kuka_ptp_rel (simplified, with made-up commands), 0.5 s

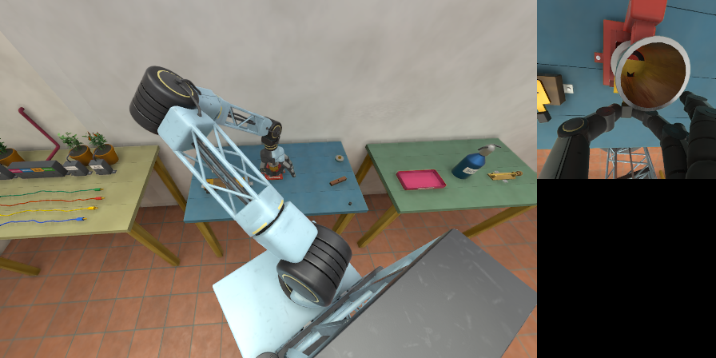R joints -22 60 -57 118 64 47 42, 554 -227 88, -11 -5 -99, -44 -89 10, 11, tips 0 -18 175, 30 95 176, 0 16 178, -30 95 176. Torso joints 485. Camera 3 163 926, 51 -33 -80, -54 -84 0

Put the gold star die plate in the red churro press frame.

PTP_REL {A1 0.72, A2 1.15, A3 -0.54, A4 -2.80, A5 -0.72, A6 1.72, A7 1.33}
GRIP(0.0)
SET_torso({t1 -1.8})
